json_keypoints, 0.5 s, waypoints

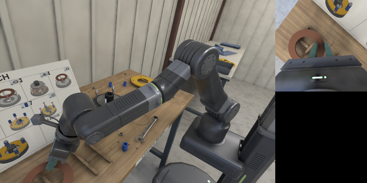R 435 666 57, 29 30 -91, 72 -70 -1, 24. Base. Camera 71 816 536, 45 -75 -49, -81 -57 13
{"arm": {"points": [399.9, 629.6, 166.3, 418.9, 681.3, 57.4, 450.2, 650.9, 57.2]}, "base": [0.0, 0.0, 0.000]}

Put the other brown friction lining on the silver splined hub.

{"arm": {"points": [424.9, 450.5, 200.1, 460.5, 482.8, 89.7, 470.3, 465.4, 89.6]}, "base": [0.1, 0.0, 0.000]}
